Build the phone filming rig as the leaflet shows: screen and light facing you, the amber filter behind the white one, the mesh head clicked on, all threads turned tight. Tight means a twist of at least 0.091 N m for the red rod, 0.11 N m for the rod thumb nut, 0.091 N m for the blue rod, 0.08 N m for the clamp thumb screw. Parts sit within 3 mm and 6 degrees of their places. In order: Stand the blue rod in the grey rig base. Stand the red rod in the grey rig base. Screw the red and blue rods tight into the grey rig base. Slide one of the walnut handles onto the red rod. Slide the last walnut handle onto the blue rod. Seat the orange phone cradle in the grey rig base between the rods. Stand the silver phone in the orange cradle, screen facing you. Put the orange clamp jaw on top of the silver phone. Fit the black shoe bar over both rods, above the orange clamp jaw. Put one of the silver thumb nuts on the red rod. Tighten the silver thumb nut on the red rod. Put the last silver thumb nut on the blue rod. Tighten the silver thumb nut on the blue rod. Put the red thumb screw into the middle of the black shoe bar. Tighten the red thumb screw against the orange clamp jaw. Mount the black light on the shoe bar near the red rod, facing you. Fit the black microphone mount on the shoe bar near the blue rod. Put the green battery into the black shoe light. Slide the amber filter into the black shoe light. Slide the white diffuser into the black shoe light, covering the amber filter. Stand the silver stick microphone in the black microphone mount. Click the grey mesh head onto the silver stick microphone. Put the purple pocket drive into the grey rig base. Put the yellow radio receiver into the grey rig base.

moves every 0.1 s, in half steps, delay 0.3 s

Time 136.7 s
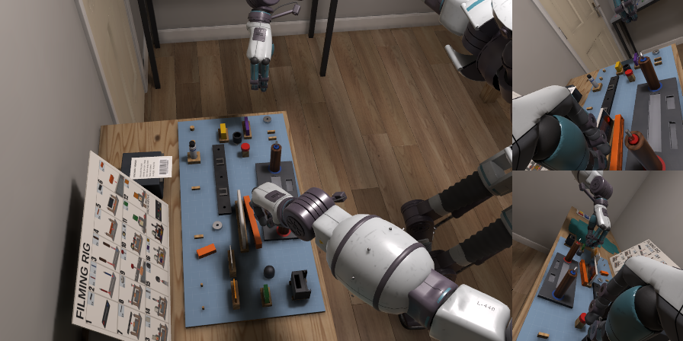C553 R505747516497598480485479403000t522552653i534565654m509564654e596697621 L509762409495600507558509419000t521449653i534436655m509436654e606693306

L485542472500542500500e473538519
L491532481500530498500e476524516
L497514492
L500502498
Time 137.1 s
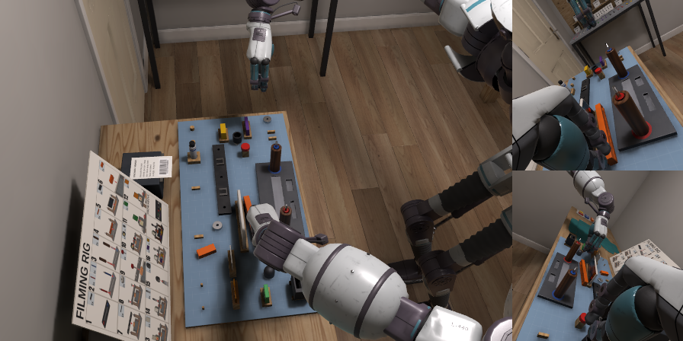C553 R505747516496598480485479403000t522552653i534565654m509564654e596697621 L506772402497600508529509405000t521449653i534436655m509436654e603702308

hold
hold
hold
hold
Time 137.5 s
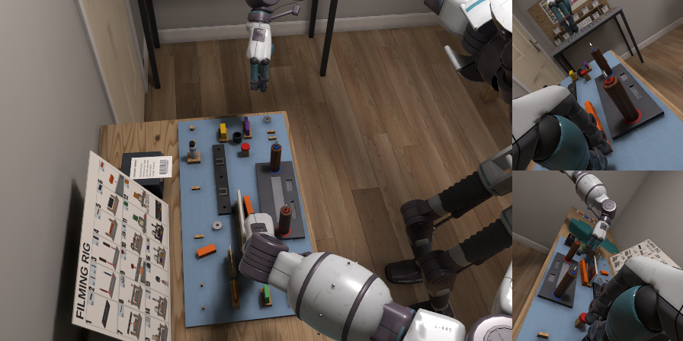C553 R505747516497598479485479403000t522552653i534565654m509564654e596697621 L505776400499600509517509402000t521449653i534436655m509436654e600705310

L498502498
hold
hold
hold
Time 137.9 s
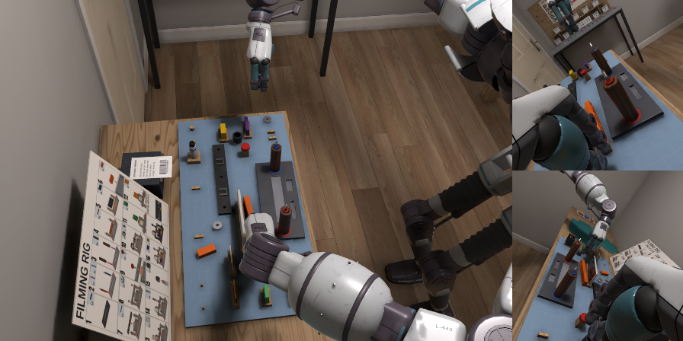C553 R505747516497598479485479403000t522552653i534565654m509564654e596697621 L505776400499600509517509402000t521449653i534436655m509436654e600705310

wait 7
L501520504498500500500
L501536508
L500538514
L497524517500500502500
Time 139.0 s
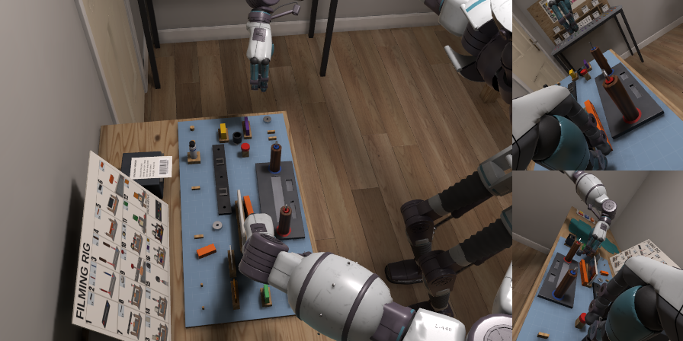C553 R505747516497598479485479403000t522552653i534565654m509564654e596697621 L505777400499600508517508402000t521449653i534436655m509436654e600706311

L498510521
L498502525
L497500527e484494511
L494502525
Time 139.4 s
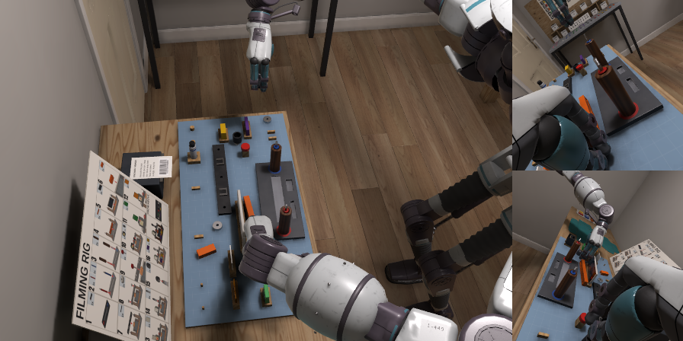C553 R505747516497598480485479403000t522552653i534565654m509564654e596697621 L504783402499600508517508402000t521449653i534436655m509436654e599708312

L492500526
L494500525
L495498527
L495500527
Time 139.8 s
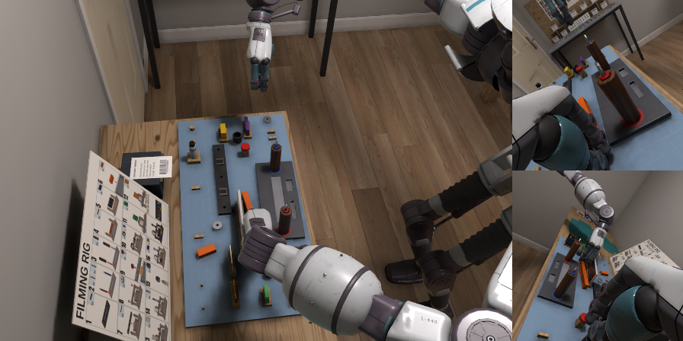C553 R505747516497598479485479403000t522552653i534565654m509564654e596697621 L504783408499600508517508402000t521449653i534436655m509436654e596708314

L495500527
L494500525e486492511
L494500525
L496500525
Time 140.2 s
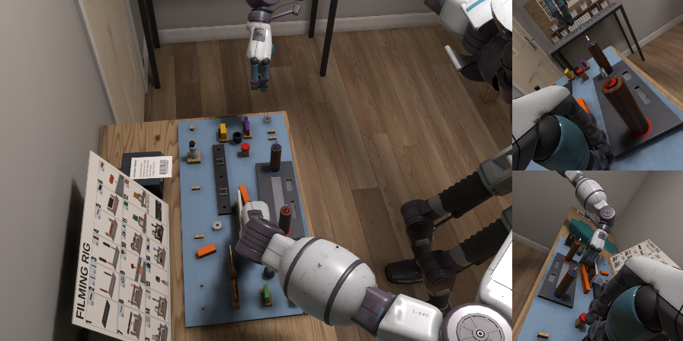C553 R505747516497598480485479403000t522552653i534565654m509564654e596697621 L503783413499600508517508402000t521449653i534436655m509436654e593708316

L499502516
hold
hold
hold
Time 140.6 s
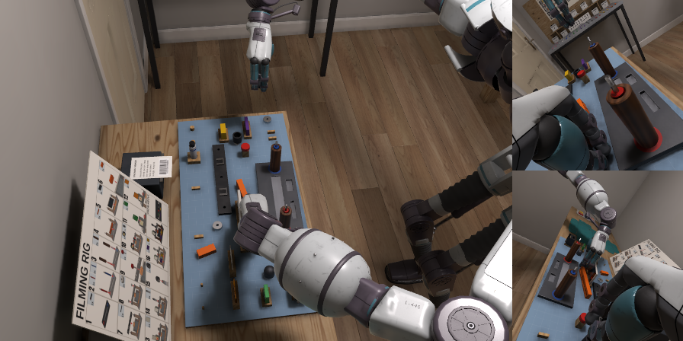C553 R505747516497598480485479403000t522552653i534565654m509564654e596697621 L502783419499600508517508402000t521449653i534436655m509436654e589707319

hold
hold
hold
hold
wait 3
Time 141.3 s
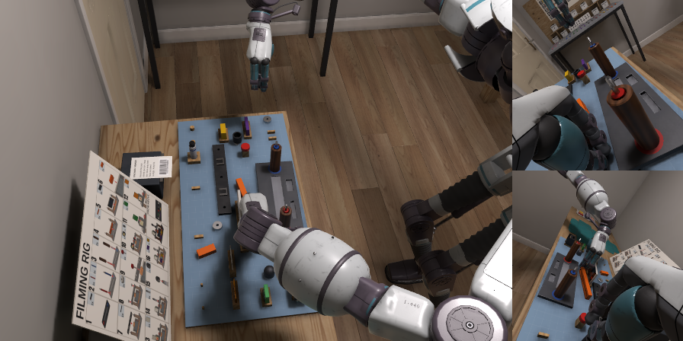C553 R505747516497598479485479403000t522552653i534565654m509564654e596697621 L502783419498600508517508402000t521449653i534436655m509436654e589708319

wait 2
R495510472502512500500t500502500m500499500 L501498496
R492524441504526499500t500496500i500505500m500506500 L501490492
R489534417506536499500t500487500i501510501m500515501e466488480 L501466492
R486536409506542499500t500487500i501512501m500513501e457482473 L501442494
R486534407506542499500t500487500i500512500m500512500e447482467 L504430489
R489534413504540499500 L510432476502498500500
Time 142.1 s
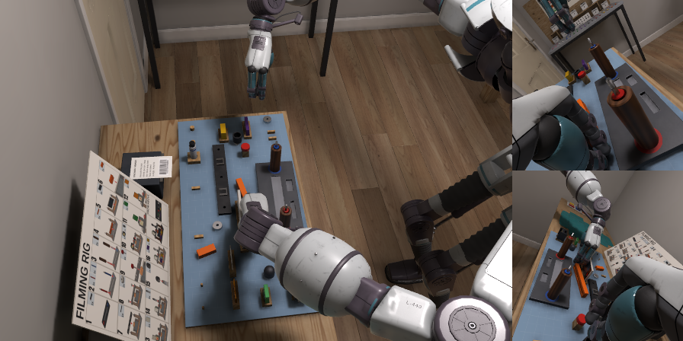C553 R503751509495598482473481406000t522550653i534568654m509567654e594697620 L502781418498600508517508402000t521449653i534436655m509436654e590707319

R489532413504540499500e439506456 L515432457504494499500
R488534407504542499500e432538447 L524442429506492501500e561480457
R487536401504544499500e423552434 L532452407508490501500e582486447
R482538398504546499500 L536454394509488503500e592490445
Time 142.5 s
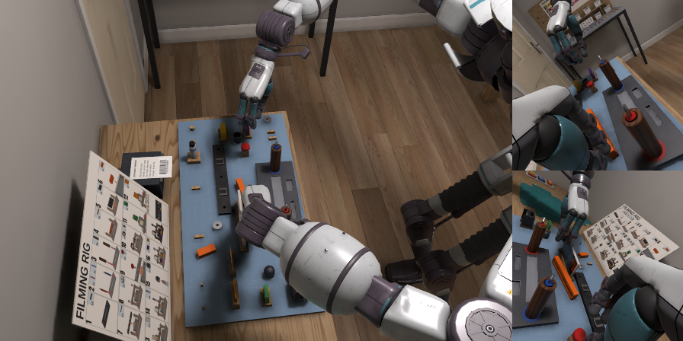C553 R500758490493599488446487417025t522536653i534581655m509581654e583694613 L503767414498600508518509402000t521449653i534436655m509436654e593702316

R482540396506548499500 L538454392509488503500e596494448
R482540396506548497500 L538450392509488503500e596494455
R485540401504544497500 L536454396508490501500e591494462
R486530419502536500500 L532462415506492501500e572494473
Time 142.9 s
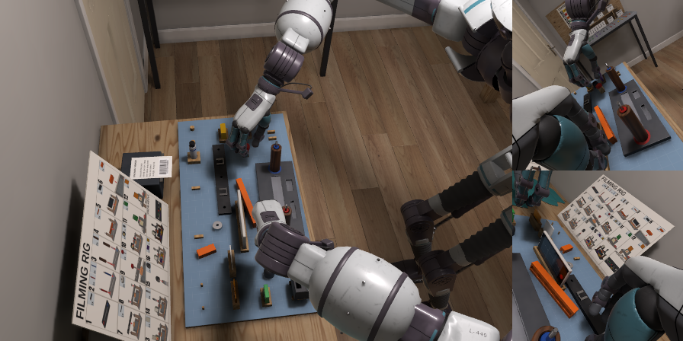C553 R497766470493600494422491438027t522535653i534582655m509582654e567702599 L510756395495599514525514404000t521449653i534436655m509436654e609699305

R492522441502528500500 L522472439504492501500
R495510470502516500500 L511484470502496500500
R498506490 L505498491
hold
